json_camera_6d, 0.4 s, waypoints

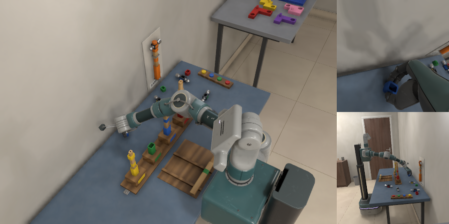R -225 108 1643, 4 66 75, -15 -73 66, 21, tips 15 29 124, 24 64 125, 7 65 125, -10 40 60, -21 40 54. Base. Camera 1304, -4 -67 -74
{"arm": {"position": [-0.225, 0.108, 1.643], "rotation": [-0.987, 0.139, -0.075, -0.154, -0.734, 0.661], "gripper": 0.021, "thumb": [0.015, 0.029, 0.124], "index": [0.024, 0.064, 0.125], "middle": [0.007, 0.065, 0.125], "ring": [-0.010, 0.040, 0.060], "little": [-0.021, 0.040, 0.054]}, "base": [0.000, 0.000, 0.000]}

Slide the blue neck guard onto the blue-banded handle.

{"arm": {"position": [-0.220, 0.080, 1.603], "rotation": [-0.977, 0.187, -0.099, -0.205, -0.726, 0.656], "gripper": 0.006, "thumb": [0.017, 0.045, 0.119], "index": [0.023, 0.054, 0.122], "middle": [0.006, 0.057, 0.122], "ring": [-0.010, 0.042, 0.057], "little": [-0.021, 0.041, 0.052]}, "base": [0.000, 0.000, 0.000]}
